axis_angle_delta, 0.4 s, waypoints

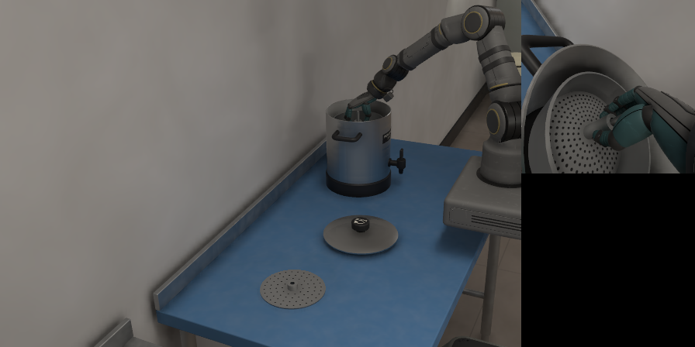R 531 -150 198, 2 0 -100, 98 22 2, 18, tips 13 24 104, 18 54 105, 3 54 104. Base. Camera -183 1693 1005, 45 -78 -44, -88 -48 -6

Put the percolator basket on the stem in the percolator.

position: 0.0 0.1 3.2; gripper: 2.9; thumb: 0.0 -0.7 0.0; index: 0.0 0.9 0.0; middle: 0.0 0.8 0.0
base: 0.0 0.0 0.0
